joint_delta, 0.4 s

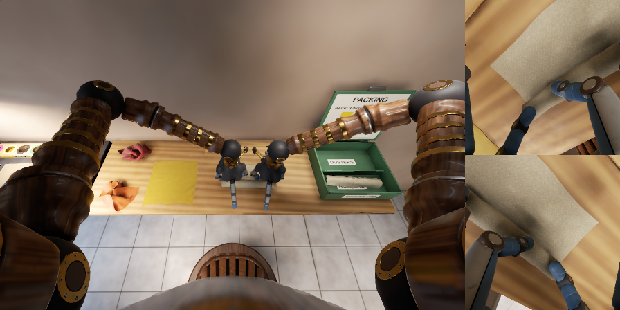R joints 39 89 -132 121 -122 56 10, 510 -170 49, 8 0 -100, -11 -99 -1, 42, tips 0 -32 179, 146 0 158, 0 30 179, -146 0 157. L joints 21 83 -124 113 -118 63 19, 516 5 50, 9 0 -100, 11 -99 1, 42, tips 0 33 180, 143 0 160, 0 -30 178, -145 0 159. Torso joints 459. Base. Head 0 56. Camera 109 -1 871, 55 0 -83, 0 -100 0

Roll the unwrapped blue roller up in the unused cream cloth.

R499500500499500500500499t500500501i500500500m500500500r500500500 L501506504507505505501498t500498499i504500496m500500500r498500499 B500500500
